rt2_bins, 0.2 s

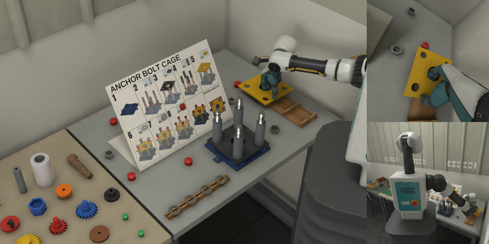R 359 -569 38, -22 24 -94, 61 -72 -33, 34, tips 15 22 124, 24 70 125, 6 71 126, -10 42 58, -22 41 52. Base. Camera 104 957 1237, 28 -70 -66, -94 -35 -2

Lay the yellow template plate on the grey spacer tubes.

0 129 128 131 128 128 128 205 128 128 128 128 128 128 128 128 128 128 128 128 128 128 128 128 128 128
